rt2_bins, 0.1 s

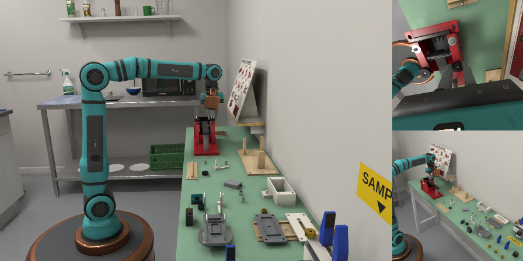R 570 305 144, 1 0 -100, 98 21 0, 23. Camera 760 -1205 490, -17 95 -26, 98 17 -3

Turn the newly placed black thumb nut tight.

0 128 128 128 128 128 95 255
